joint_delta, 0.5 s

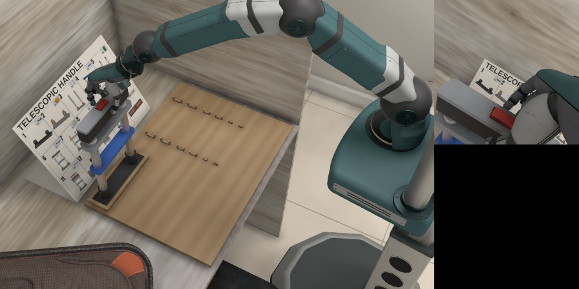R joints -25 45 74 21 23, 707 328 352, -2 25 -97, 99 11 1, 30, tips 15 15 125, 15 78 125, 6 44 74. Torso joints 744. Base. Camera -82 989 1456, 34 -51 -79, -83 -56 1

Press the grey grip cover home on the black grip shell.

R500500500500500487t500509500i500491500m500500500 B500500500
